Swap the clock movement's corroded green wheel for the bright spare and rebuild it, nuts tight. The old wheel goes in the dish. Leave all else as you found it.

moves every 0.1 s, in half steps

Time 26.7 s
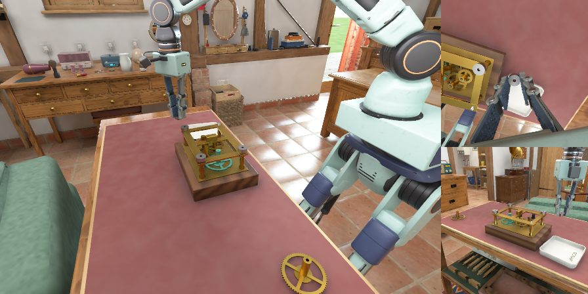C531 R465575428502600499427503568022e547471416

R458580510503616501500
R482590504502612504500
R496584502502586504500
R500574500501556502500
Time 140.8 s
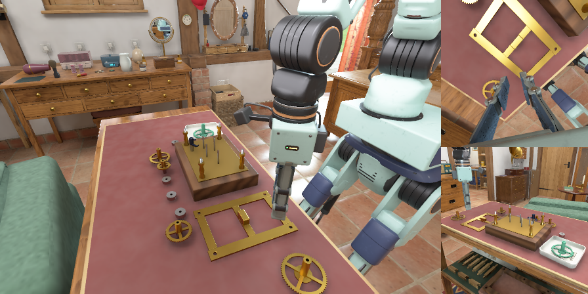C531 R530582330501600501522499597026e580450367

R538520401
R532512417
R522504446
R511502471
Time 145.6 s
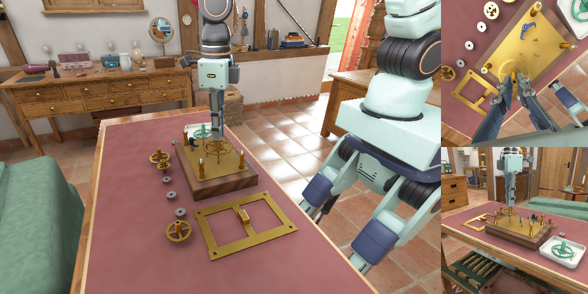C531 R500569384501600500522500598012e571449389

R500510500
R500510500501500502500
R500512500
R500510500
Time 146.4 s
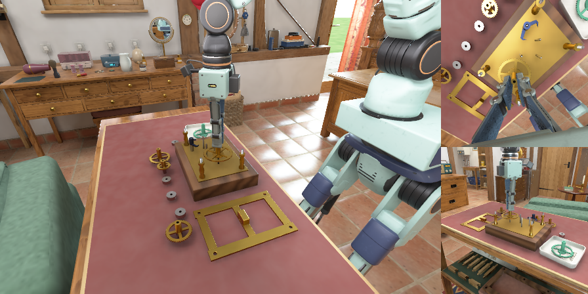C531 R500575384500600500522499598012e569450388

R500510500
R500510500
R500510500
R500510500
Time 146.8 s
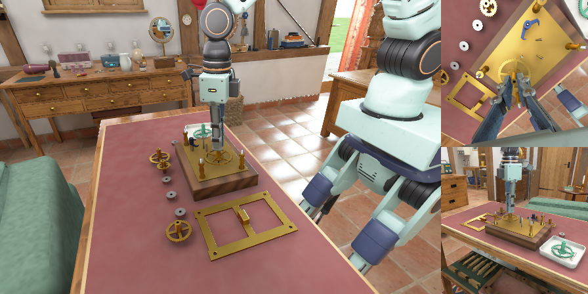C531 R500577384500600500522499598012e568451388

R500510500
R500512500
R500512500
R500510500
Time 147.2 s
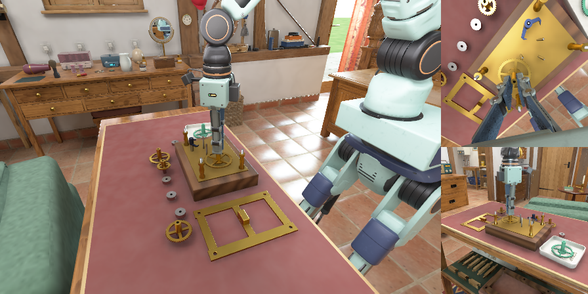C531 R500580384500600500522499598012e566452388

R500510500
R500510500
hold
hold
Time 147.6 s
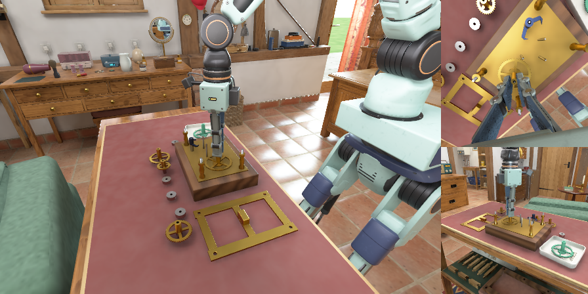C531 R500582384500600500522500598012e566453388

hold
R500500500500500500514
hold
hold
hold
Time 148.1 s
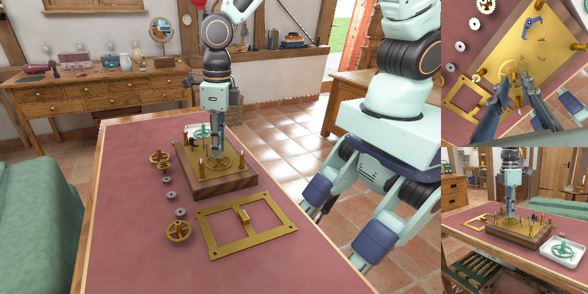C531 R500582384500600500522500598024e566453388

hold
hold
R500496500
R500486500
R500474500
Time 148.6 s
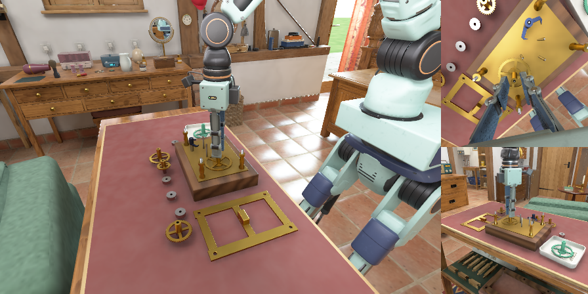C531 R500580384500600500522499598026e566452388

R500462500
R491466504500492500500
R476480511500478500500
R453494522499476498500
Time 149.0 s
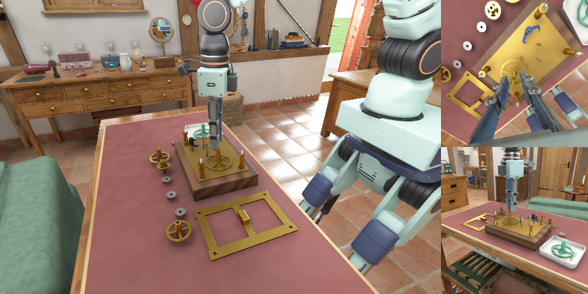C531 R498574386500600500514500599026e568451389

R426500531499484498500
R408502540500492500500
R403502542
R402508545
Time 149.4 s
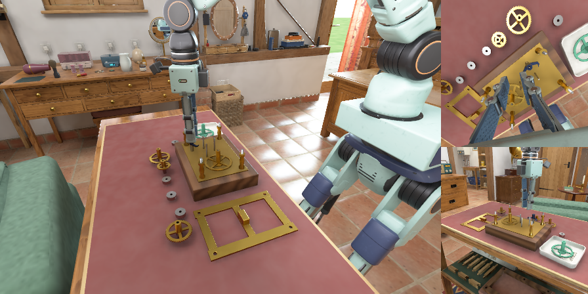C531 R479574393501600500506500600026e555460393

R400522546
R403538542501500502500
R414550537
R435546530
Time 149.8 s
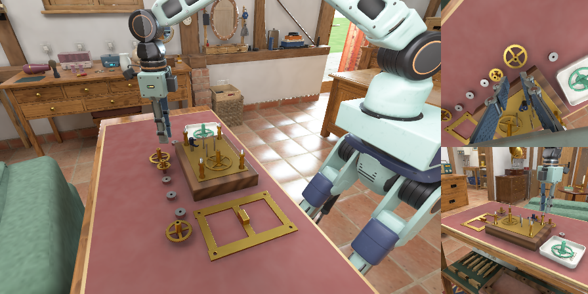C531 R459581402502600500507500600026e540480397

R462532517
R483514506
hold
R497500499
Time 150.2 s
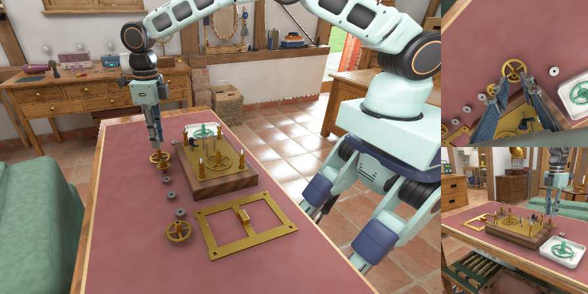C531 R453586405501600500507500600026e536487399

hold
hold
R498508501500502500500
R496516502500506500500
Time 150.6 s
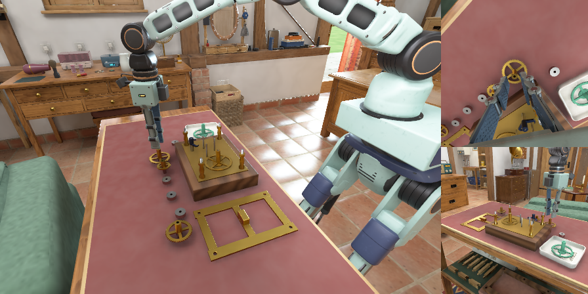C531 R453587405501600500508500600026e536487399

R498526501
R500530500500502500500
R499526498
R498514501500500500482
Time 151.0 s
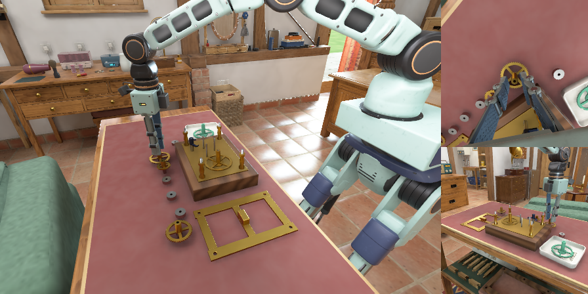C531 R453592405501600500510500600026e534490399

R500504500500496500500
R500502500500494500500
hold
R500500500
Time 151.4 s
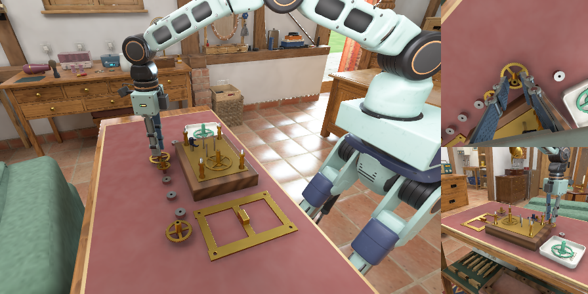C531 R453593405501600500507500600026e534491399

hold
hold
hold
hold
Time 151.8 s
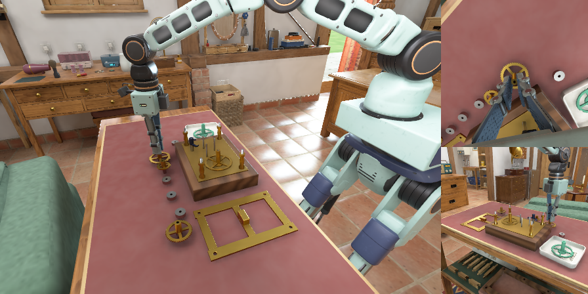C531 R453593405501600500507500600012e534491399

R500492500
R502482499
R504458498
R508434498
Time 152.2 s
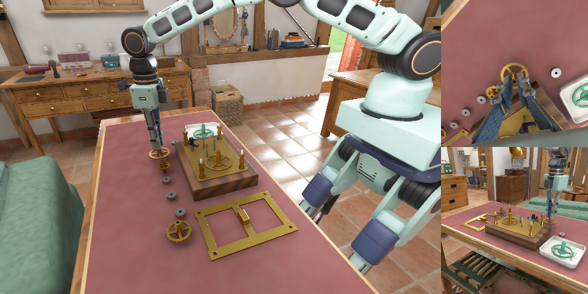C531 R453586405501600500507500600012e535488399

R527420492
R552418485
R579428475
R596442469
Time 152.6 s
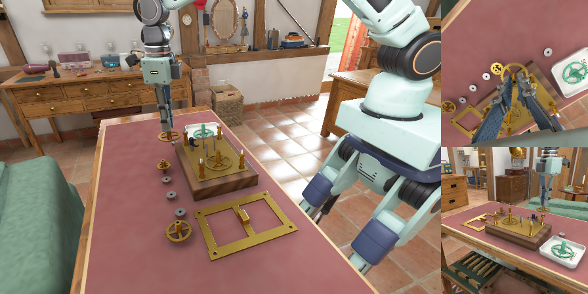C531 R466570401500600500507500600012e546470397

R604468468
R604488468
R590500472
R571504478
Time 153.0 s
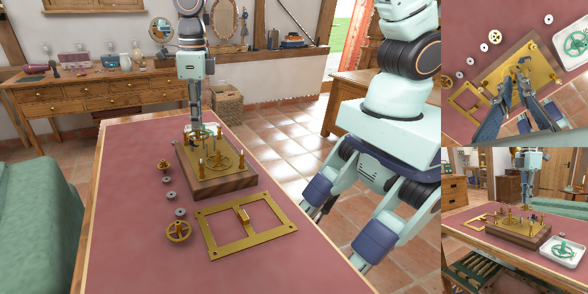C531 R487567394500600501507499600012e563454394

R543508487
R519510493
hold
hold
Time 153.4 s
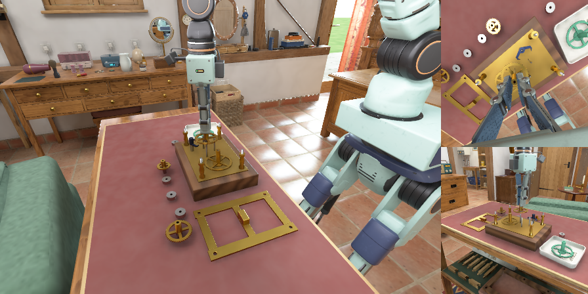C531 R491569393501600500507500600012e566452393

hold
hold
R498502501
R498504501
R500506500
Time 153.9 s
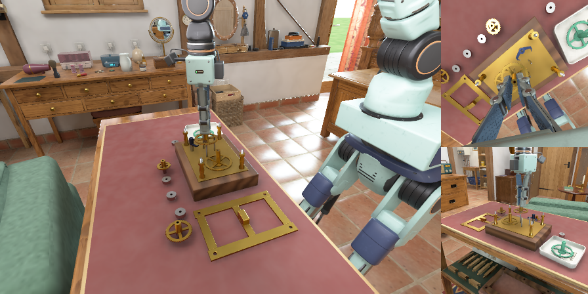C531 R491569393501600500507500600012e565452393

R500510500
R500512500
R500510500
R500510500
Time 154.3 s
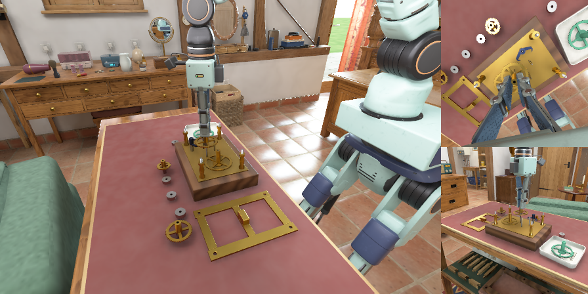C531 R491571393501600500507500600012e565453393

R500512500
R500512500
R500510500
R500510500
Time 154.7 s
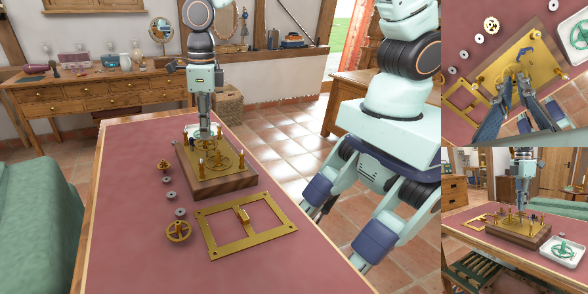C531 R491574393501600500507500600012e563454393

R500512500
R500512500
R500510500
R500510500
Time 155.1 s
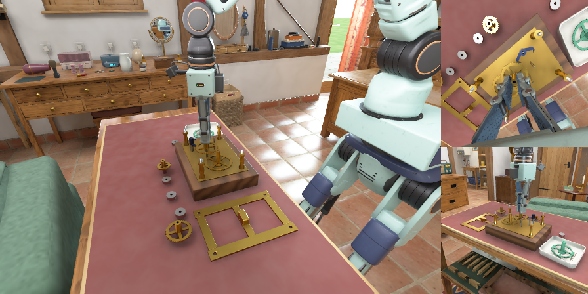C531 R491577393501600500507500600012e562454393

R500512500
R500512500
R500510500
R500510500
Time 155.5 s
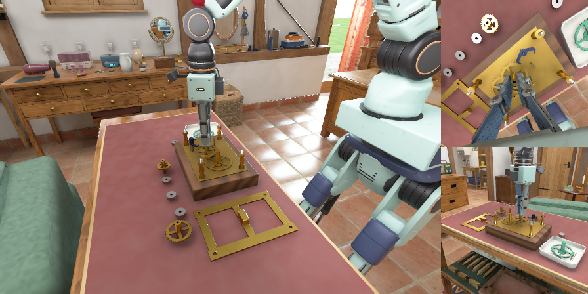C531 R491579393501600500507500600012e561455393

R500510500
R500510500
R500510500
R500508500
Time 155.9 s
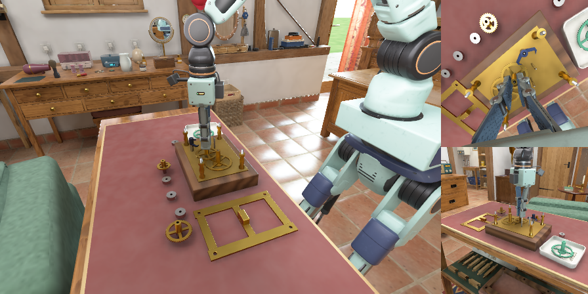C531 R491581393501600500507500600012e560456393

hold
R500504500
hold
hold
R500500500
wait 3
R500500500500500500514
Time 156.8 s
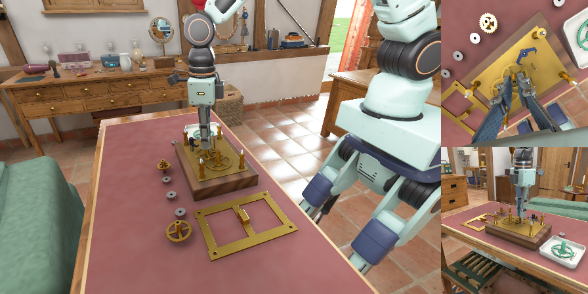C531 R491581393501600500507500600012e560456393

hold
hold
hold
R500498500
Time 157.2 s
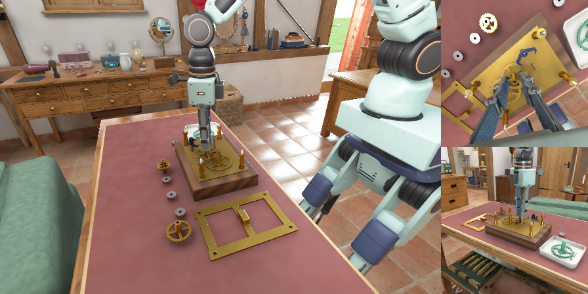C531 R491581393501600500507500600026e560456393

R500490500
R499474498500498500500
R500452496
R498446486
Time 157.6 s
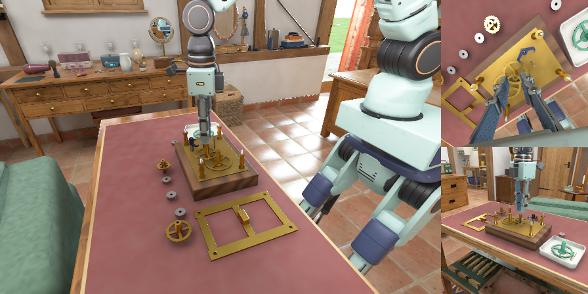C531 R491574392501600500506500600026e563454393

R492462459
R485482430
R480496404
R478502389
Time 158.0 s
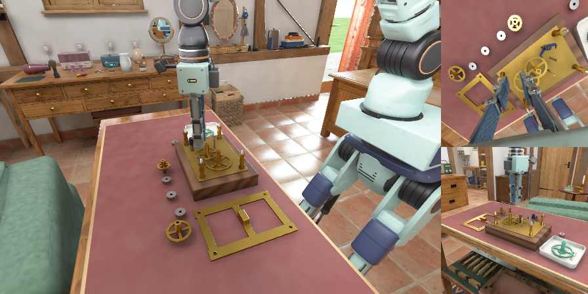C531 R488570376501600501506499600026e563455387

R477508383
R476520381
R475542384
R476558386
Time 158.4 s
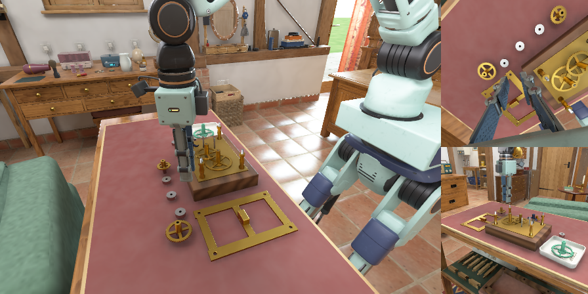C531 R483577350501600501506499600026e557463375

R478562394
R482550412
R488528446
R495512474
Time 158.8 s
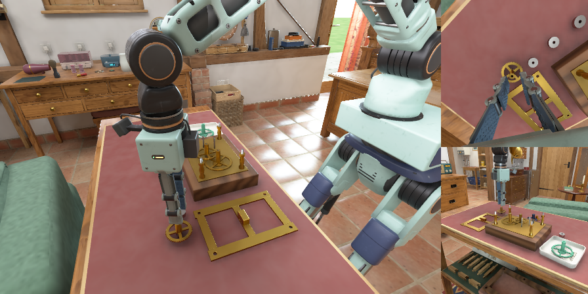C531 R479586334501600501506498600026e551476365

R498502492
R499500498
R500500500498500501500
hold
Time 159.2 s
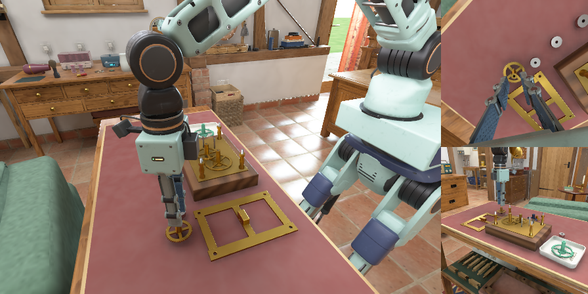C531 R479586333501600500506499600026e551476364

hold
R498508501500504500500
R498516501500506500500
R497526499500504500500
